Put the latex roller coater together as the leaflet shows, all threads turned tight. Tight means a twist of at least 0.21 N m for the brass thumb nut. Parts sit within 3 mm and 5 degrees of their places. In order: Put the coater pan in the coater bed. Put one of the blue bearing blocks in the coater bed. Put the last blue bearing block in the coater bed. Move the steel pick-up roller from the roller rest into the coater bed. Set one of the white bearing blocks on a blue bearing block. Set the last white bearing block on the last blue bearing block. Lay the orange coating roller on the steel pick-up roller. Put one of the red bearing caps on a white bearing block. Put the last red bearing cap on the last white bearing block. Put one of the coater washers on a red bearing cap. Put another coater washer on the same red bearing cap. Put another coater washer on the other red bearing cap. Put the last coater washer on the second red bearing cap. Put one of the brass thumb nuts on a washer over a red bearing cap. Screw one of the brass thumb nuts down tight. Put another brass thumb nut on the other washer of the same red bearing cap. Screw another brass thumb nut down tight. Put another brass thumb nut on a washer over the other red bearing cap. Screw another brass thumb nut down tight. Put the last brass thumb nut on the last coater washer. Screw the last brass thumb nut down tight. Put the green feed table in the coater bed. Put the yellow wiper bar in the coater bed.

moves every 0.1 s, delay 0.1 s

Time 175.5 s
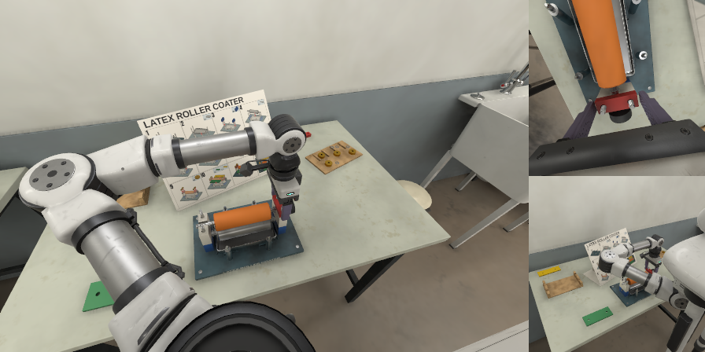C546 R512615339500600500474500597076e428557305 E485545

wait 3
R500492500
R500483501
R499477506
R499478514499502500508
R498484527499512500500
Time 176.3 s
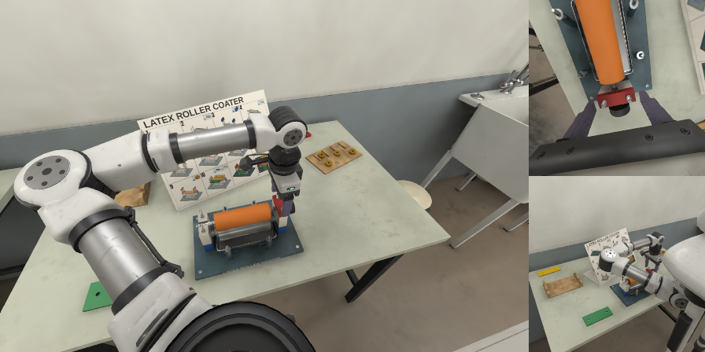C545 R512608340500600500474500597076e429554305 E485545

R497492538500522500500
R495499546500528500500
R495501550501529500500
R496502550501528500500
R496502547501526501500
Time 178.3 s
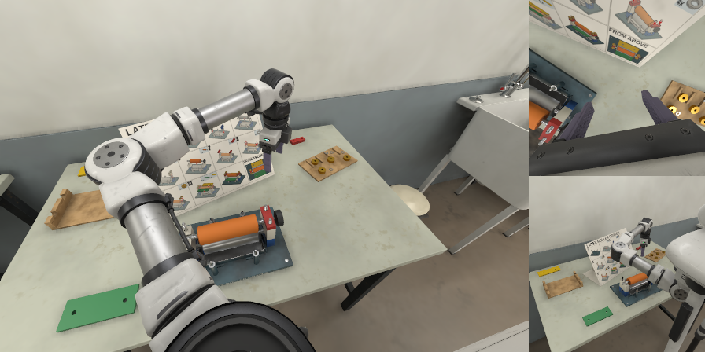C545 R509606376500600500542500591084e442559319 E485545

B528458500
B529457500
B529458500
B527459500
B525462500
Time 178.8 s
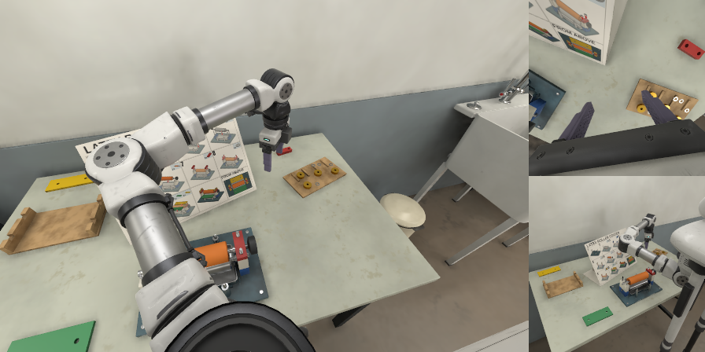C546 R509606376500600500542501591084e440559316 E485545

B522467500
B519472500
B515478500
B510485500
B505492500
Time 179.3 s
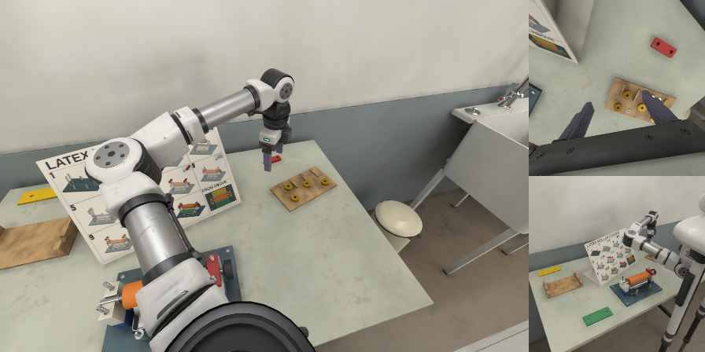C546 R509606376500600499542501591084e441559318 E485545

hold
hold
hold
hold
R500501502500501500500
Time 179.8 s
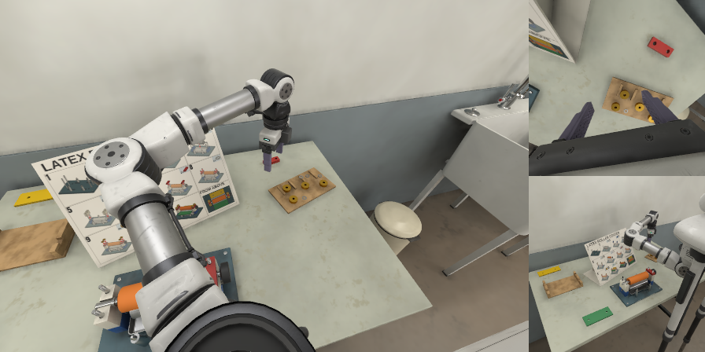C546 R509606376500600500542500591084e442559318 E485545

R500508512500506500500
R499516524500513500500
R499523536500519500500
R499526542500522500500
R499529545501524500500
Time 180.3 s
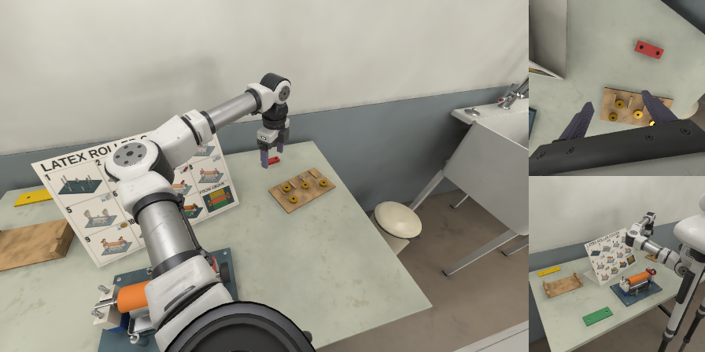C546 R508614389500600499562501578084e448564324 E485545

R498529545501524501500
R498529545501524501500
R499527542501523500500
R499522535501519500500
R499516526501514500500
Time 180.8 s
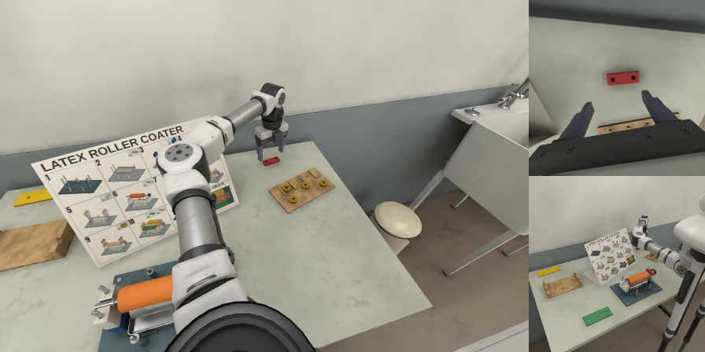C546 R508627410500600499587500548084e464571332 E485545

R499508514
R500503505
hold
hold
hold
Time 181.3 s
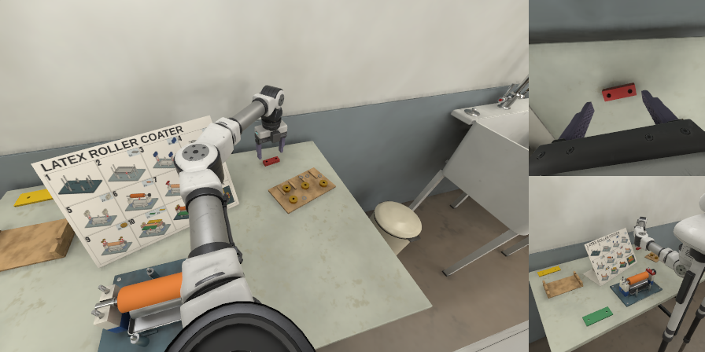C546 R508630414500600500590500543084e467572334 E485545

R502513502
R504524502
R504528501
R501520500
R500511500
hold
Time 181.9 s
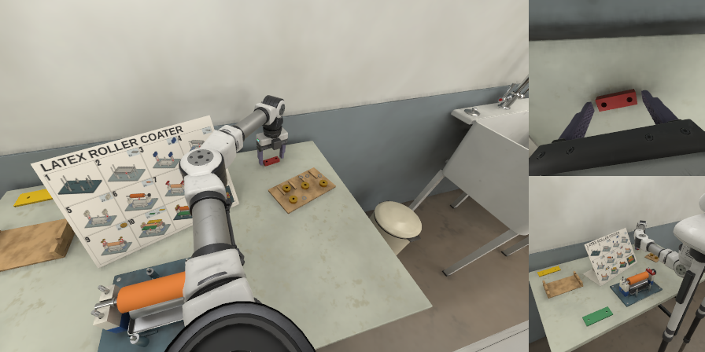C546 R509639415500600500590500543084e469577334 E485545

hold
R500500500500501500471
hold
hold
hold
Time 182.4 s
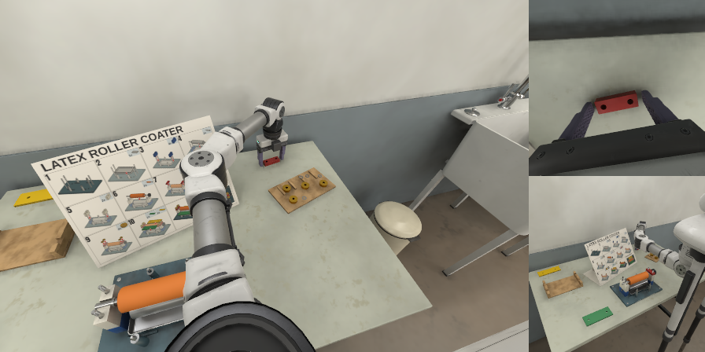C546 R509640415500600500591500542082e469577334 E485545

hold
hold
hold
hold
R500484500
R500469500
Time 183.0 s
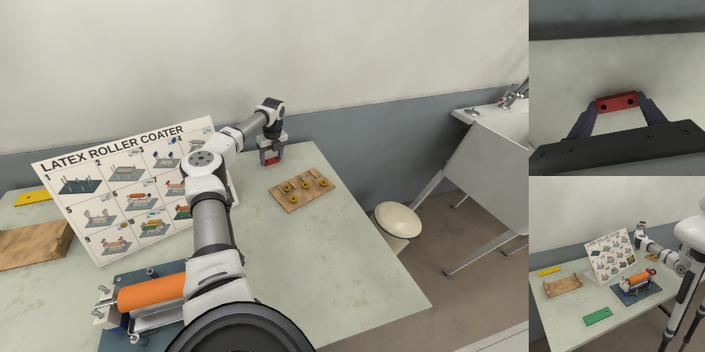C546 R509638415500600500591500542067e469577334 E485545

R500462500
R500469500
R500481500
hold
hold
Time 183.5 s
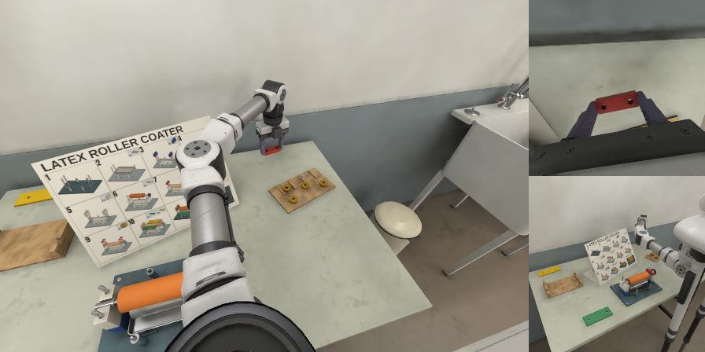C546 R509625415500600500591500542067e469570334 E485545

hold
B497498500
B490492500
B480483500
B470474500
B463467500
